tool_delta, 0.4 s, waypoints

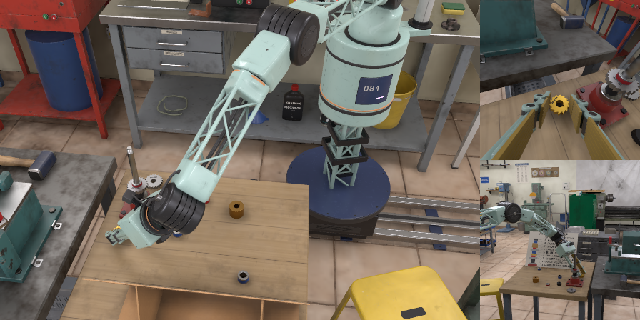R -318 952 762, -56 72 41, 59 0 81, 44. Base. Camera 994, 0 68 74, 100 0 0

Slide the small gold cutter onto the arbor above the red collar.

R592498423534507466490 B500500500
